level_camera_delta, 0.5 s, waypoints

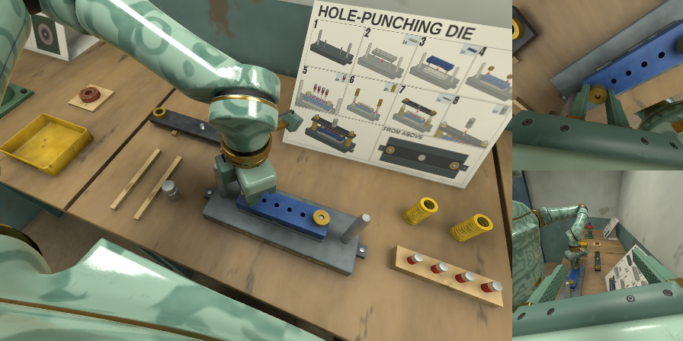R 383 101 178, -91 9 40, 35 -30 89, 110. L -14 398 215, 0 100 -1, 39 0 -92, 27. Base. Camera 1332, 0 84 55, 100 0 0

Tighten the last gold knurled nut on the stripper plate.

R500500500 L501500500500624499493 B500500500
